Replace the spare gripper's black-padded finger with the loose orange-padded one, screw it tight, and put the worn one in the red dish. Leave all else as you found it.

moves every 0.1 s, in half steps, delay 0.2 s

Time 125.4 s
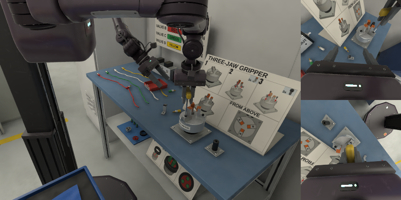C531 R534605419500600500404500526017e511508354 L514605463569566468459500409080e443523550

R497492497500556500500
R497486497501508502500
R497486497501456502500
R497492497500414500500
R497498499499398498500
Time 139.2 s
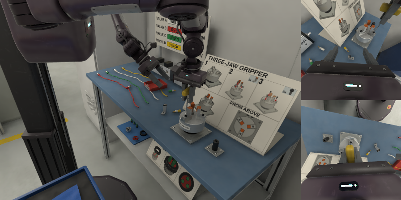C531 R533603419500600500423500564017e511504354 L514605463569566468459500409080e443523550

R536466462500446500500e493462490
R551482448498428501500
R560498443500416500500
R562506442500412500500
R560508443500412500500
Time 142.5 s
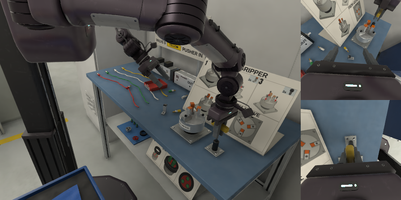C531 R561628395500600500419500442017e511517356 L514605463569566468459500409080e443523550

hold
R497498497
hold
hold
hold
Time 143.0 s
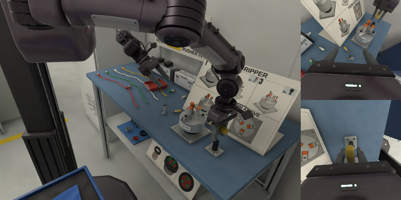C531 R561629395499600500419500442036e511518357 L514605463569566468459500409080e443523550

hold
hold
hold
R497482499 L499514498502500499493
R497462499 L501532497502500499480
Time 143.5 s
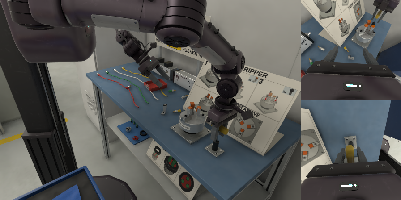C531 R561629395499600500419500442036e511518357 L514605463569566468459500409080e443523550

R498436496 L503548497499500498500
R496416495499496498500 L503558497499500498466
R494414492494480487500 L503562497
R493424484491462475500 L503560497501500497469
R491444480489450470500 L503560497
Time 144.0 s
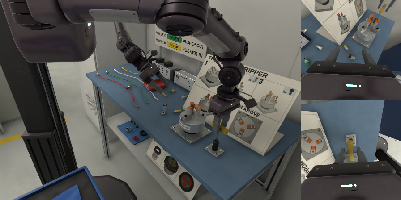C531 R561616395500600500419500441036e511509352 L515615462569565469459500409065e448528547

R491464480487444466500e481468454 L502560495500502500494
R491474484487442466500e478488446 L501552497
R493474484487442466500e475500439 L501542497499500498500e520522482
R493474484488442464500e470496437 L499532498
R492474486488444464500e463504431 L497522499500500500470
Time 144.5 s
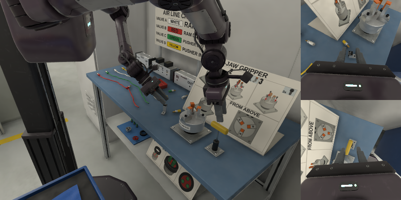C531 R559601391533594497462511408036e504498334 L517632462569564468458500409030e455539541

R488472488487444466500e455522424 L496512500
R489474490488448468500e449528424
R491480491491460475500e453524440
R495488494494474483500e464520459
R499492498498488490500e482516480
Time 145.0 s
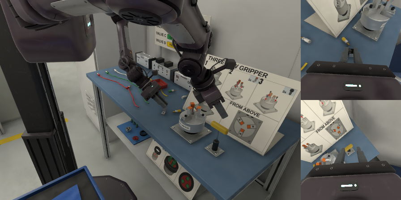C531 R557594387560580511515503401036e492502315 L517636462570564468458500409015e456541540

R498498501499496498500e496506495 L498502501
hold
hold
R497500499
hold
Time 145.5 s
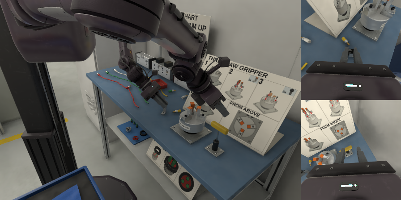C531 R556593387563576515524500403036e489504312 L517636462570564468458500409015e456540539

L498494501
L498480501
L499454507502498499500
L494432520502494499500
L490436546500488500500
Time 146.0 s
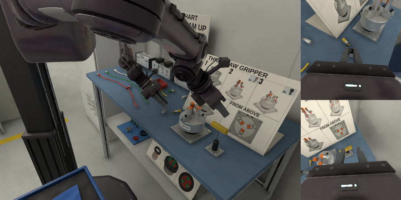C531 R557593387562577515524500403036e489504312 L517634462570564468458500409015e456539540

L487466578500482500500
L485490599499476498500
L486498605499474498500
L486500605500474500500
L485500603500474500500
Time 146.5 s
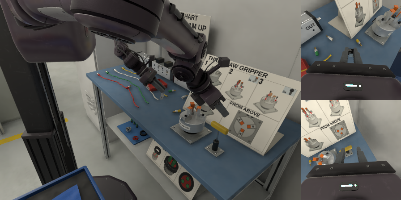C531 R556593387563577515524500403036e489504312 L514623484575564482476501403015e440527549

L483500604500474500500
L483500604500476500500
L483500604502476499500
L483500604502474499500
L484500601499474498500
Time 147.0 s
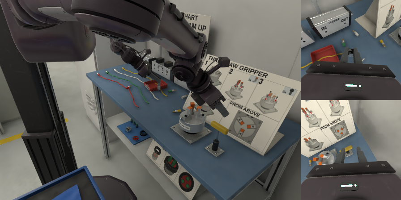C531 R556593387563577515524500403036e489504312 L510623510577564498497500400015e430521552

L485500594500476500500
L489508573502482499500
L492520536
L495520509500496500500
hold
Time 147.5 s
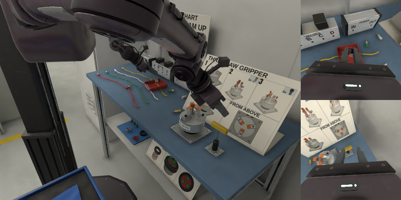C531 R556593387563577515524500403036e489504312 L507626535576564514517501401015e424517553

hold
hold
L497498499
hold
hold
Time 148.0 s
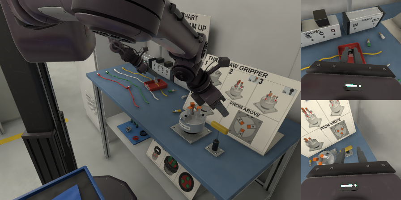C531 R556593387563577515524500403036e489504312 L507627535576564514518501402015e425518552

L500498500
hold
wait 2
L499510498
L500522500
L499526498
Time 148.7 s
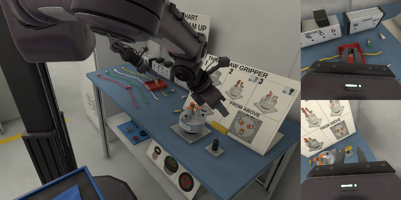C531 R556593387563577515524500403036e489504312 L507628535576564514518501402015e426519552

L499526498
L499522498
L499516498500500500515
hold
L497500499
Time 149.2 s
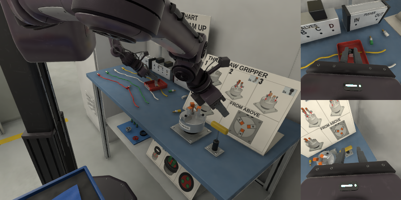C531 R556593387562577515524500403036e489504312 L507635535576564514518501402015e431523552

hold
hold
hold
L499482498
L498460496500500500508
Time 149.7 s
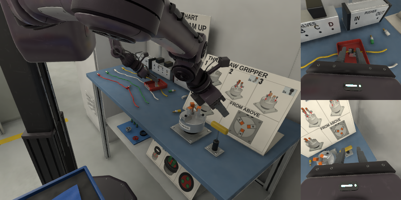C531 R556593387563577515524500403036e489504312 L507636535575564514518500402030e431524551

L495432498
L488410497500500500524
L485398496
L482404495500502500528e420444488
L485426496
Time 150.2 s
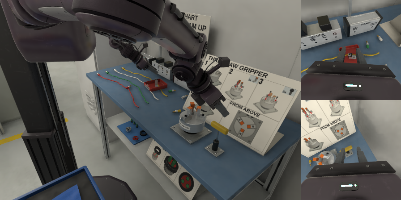C531 R556593387563577515524500403036e489504312 L505616535575564514518501402047e417510552

L489452496
L497476497
hold
hold
hold
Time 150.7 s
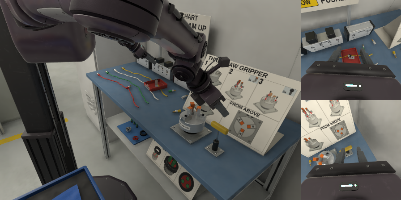C531 R556593387563577515524500403036e489504312 L504605534575564514518500402060e406503550

hold
hold
L497498497
L497498497
hold
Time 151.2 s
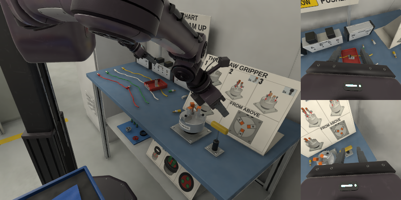C531 R556593387563577515524500403036e489504312 L503605534575564514518500402060e406503550

hold
hold
hold
hold
hold
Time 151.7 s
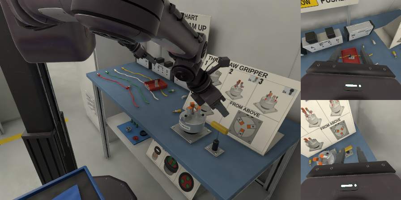C531 R556593387563577515524500403036e489504312 L503605534575564514518500402060e406503550

hold
hold
hold
hold
hold
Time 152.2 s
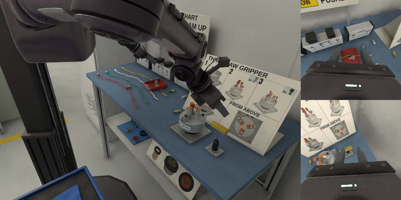C531 R556593387563577515524500403036e489504312 L503605534575564514518500402060e406503550

done
